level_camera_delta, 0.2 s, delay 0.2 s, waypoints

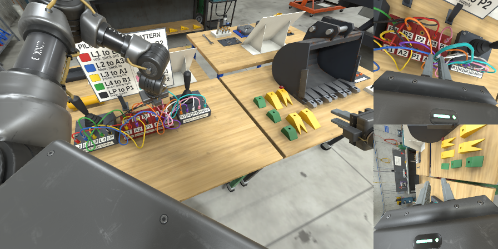R 521 389 327, 4 44 90, 42 81 -41, 27. L -150 491 504, -16 88 44, 90 -5 44, 13. Base. Head 25 53. Camera 694, 0 80 60, 100 0 0

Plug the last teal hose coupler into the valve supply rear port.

R500500500 L441529528516507512487 B500500500 E500500
